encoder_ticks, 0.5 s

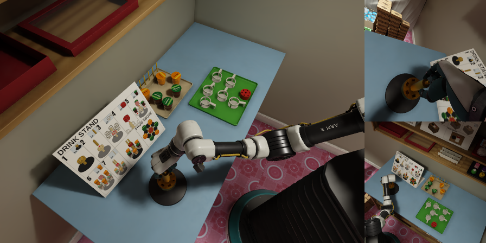R joints 32 12 79 20 -76 -14, 601 -299 971, -1 1 -100, 98 20 -1, 16, tips 12 25 124, 16 68 125, 7 45 63, -10 43 56, -22 41 51. Torso joints 459. Base. Camera 610 -32 1745, -14 -52 -84, -97 26 0
2417,2189,2943,2276,1188,1894,16,12,25,124,16,68,125,7,45,63,-10,43,56,-22,41,51,459,0,0,2048

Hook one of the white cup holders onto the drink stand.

2439,2195,2986,2277,1125,1912,25,14,19,124,15,74,125,6,44,73,-10,40,65,-21,39,58,459,0,0,2048
